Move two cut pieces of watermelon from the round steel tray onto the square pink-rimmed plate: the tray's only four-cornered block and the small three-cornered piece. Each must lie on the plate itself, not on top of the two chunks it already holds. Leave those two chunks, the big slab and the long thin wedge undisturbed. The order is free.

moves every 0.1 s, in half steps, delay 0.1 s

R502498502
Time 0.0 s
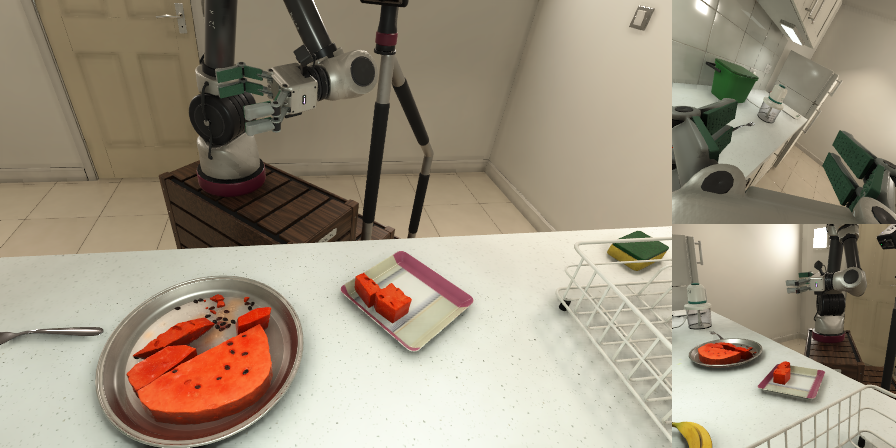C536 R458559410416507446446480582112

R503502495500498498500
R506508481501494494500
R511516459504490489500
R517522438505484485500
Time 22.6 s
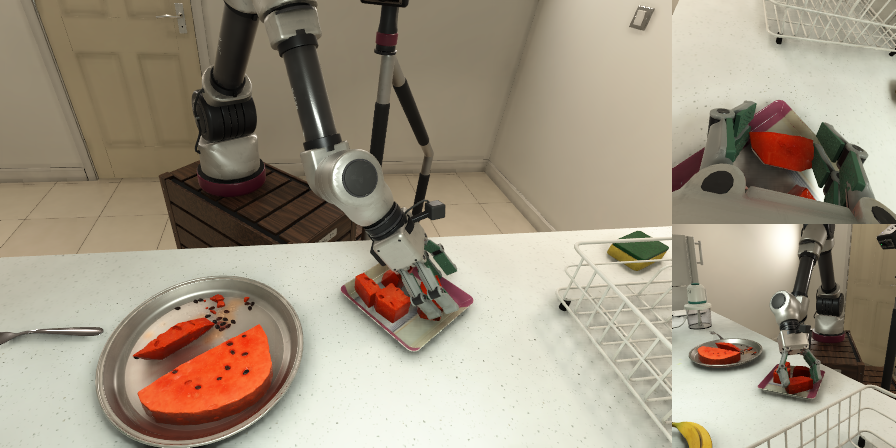C536 R548617364567573485478500402084

hold
hold
R500490502
R500482502
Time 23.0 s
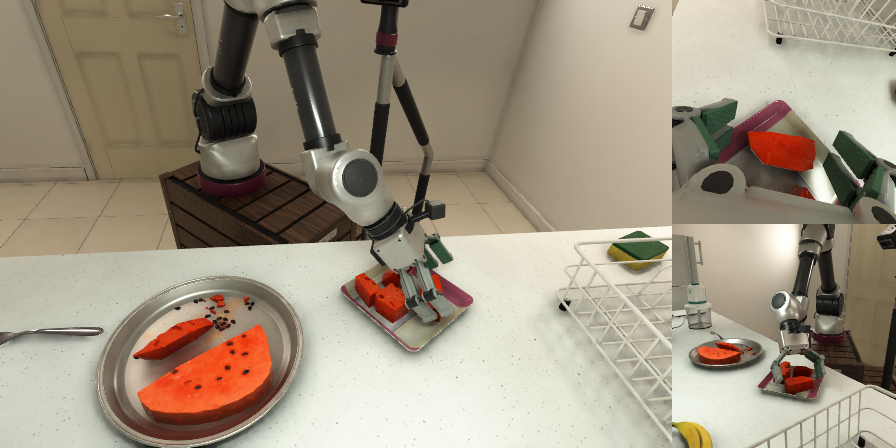C536 R548617364567573485478500402112

R499464504
R497450504
R489434506496502497500
R478424508493504492500
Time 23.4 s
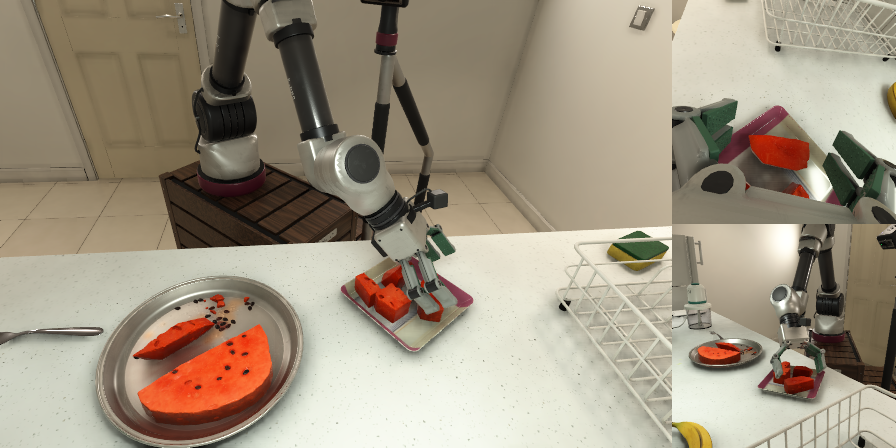C536 R548611364567573485478500403112

R461420512491502492500
R446422515493502494500
R442432514
R448444514498502498500
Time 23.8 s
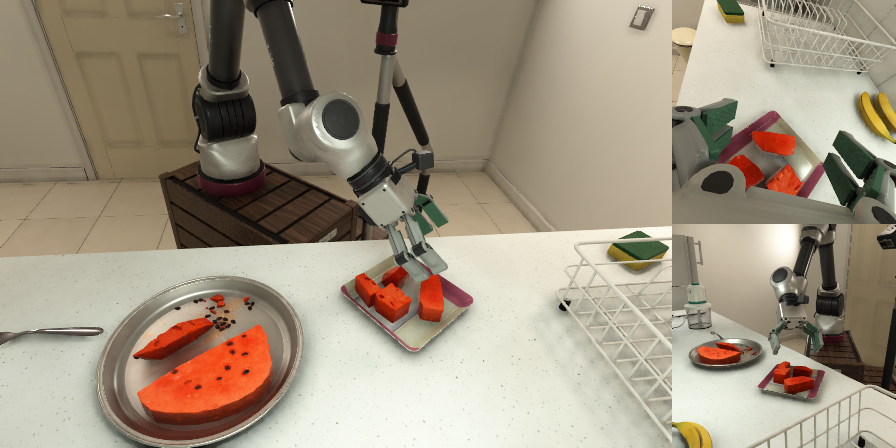C536 R540596365569569480475496403112

R463462511498500498500
R476474509
R487486505
hold
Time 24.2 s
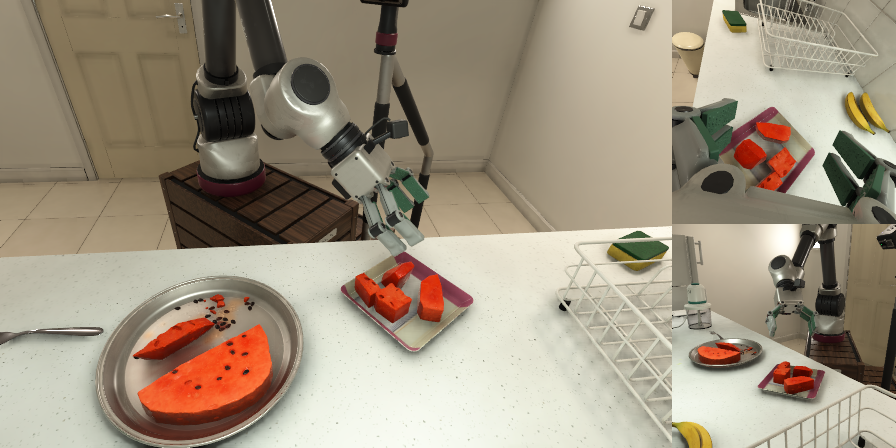C536 R532587367570568478475495403112

hold
hold
hold
hold
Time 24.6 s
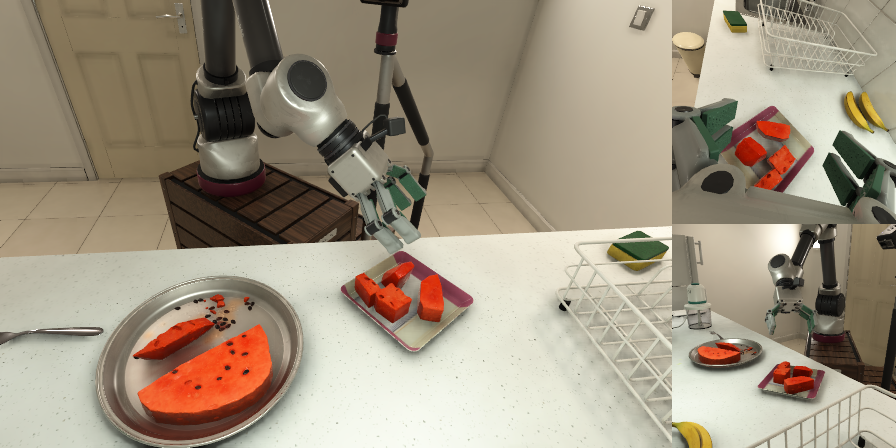C536 R531587367570568479475495403112

hold
R501498504
hold
hold
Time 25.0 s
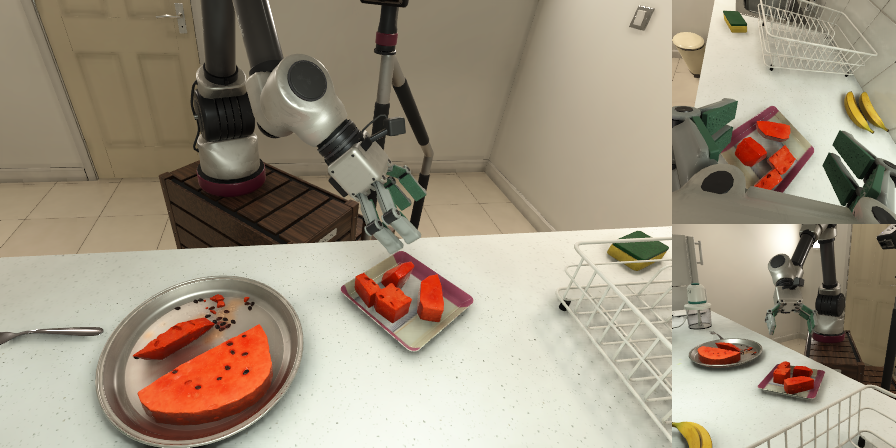C536 R531587367570568479475495403112

hold
hold
hold
hold
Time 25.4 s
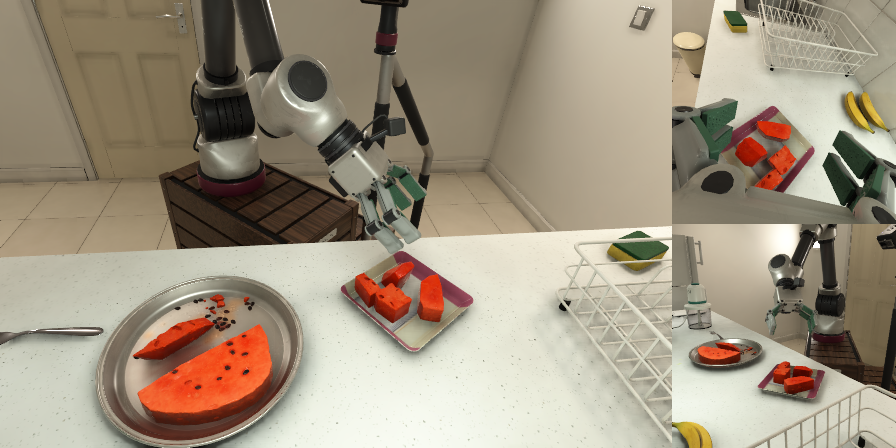C536 R531587368570568479475495403112

hold
hold
hold
hold
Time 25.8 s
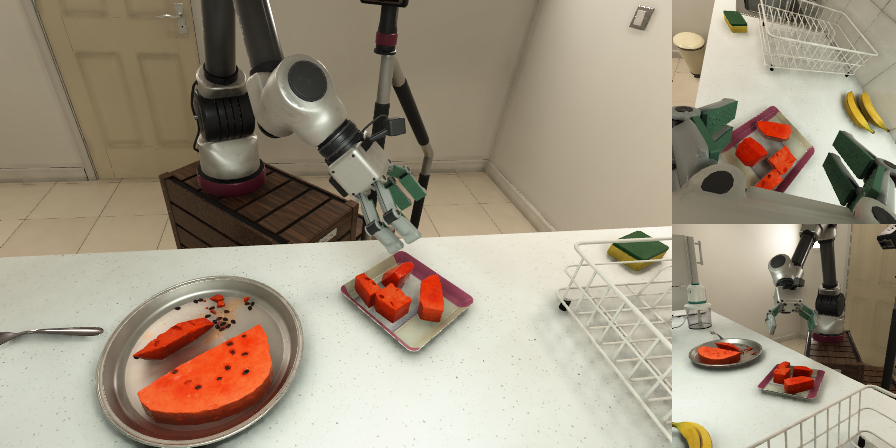C536 R531587368570568479475495403112

hold
hold
hold
hold
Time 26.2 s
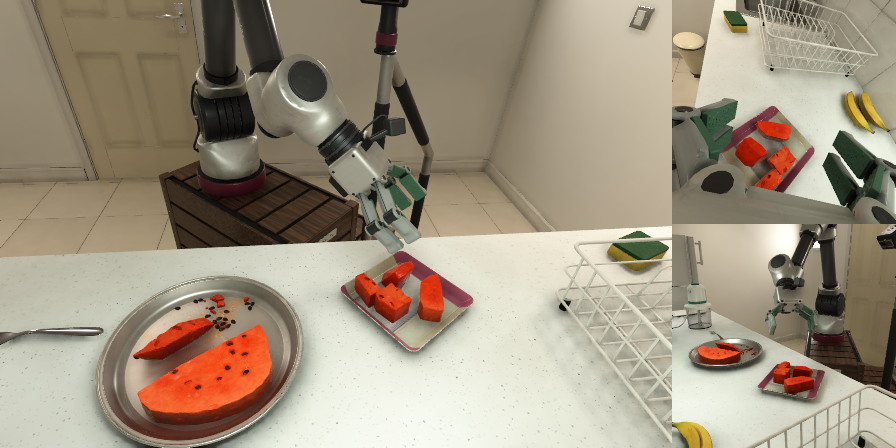C536 R531587368570568479475495403112

hold
hold
hold
hold
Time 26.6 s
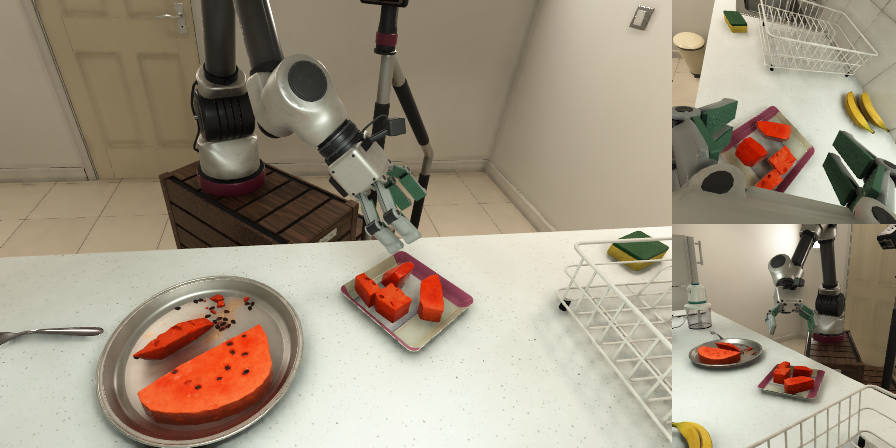C536 R531587368570568479475495403112

done
